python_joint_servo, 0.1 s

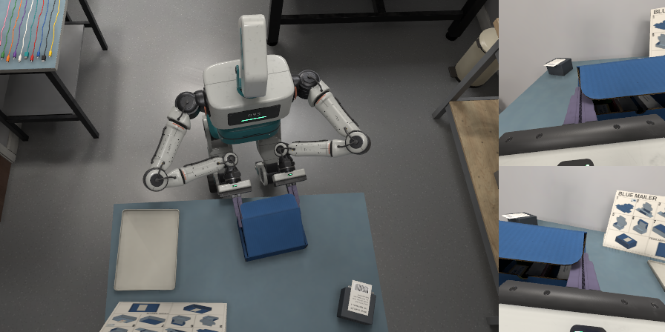R joints 75 37 -108 135 -10 -99 104, 500 -122 111, 96 0 -27, -1 -100 -2, 2. L joints 91 26 -123 133 1 -103 121, 500 105 112, 96 1 -27, 2 -100 2, 2. Torso joints 291. Base. Camera 885 -215 1654, -37 10 -92, 22 98 2
right.servo_j([1.303, 0.647, -1.883, 2.357, -0.180, -1.730, 1.810])
right.gripper.move(0.002)
left.servo_j([1.586, 0.450, -2.148, 2.325, 0.015, -1.806, 2.113])
left.gripper.move(0.002)
torso.move(0.291)
base.move(0.000, 0.000, 0.000)

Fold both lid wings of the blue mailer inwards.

right.servo_j([1.364, 0.677, -1.781, 2.379, 0.041, -1.680, 1.744])
right.gripper.move(0.000)
left.servo_j([1.657, 0.505, -2.049, 2.346, 0.213, -1.701, 2.025])
left.gripper.move(0.000)
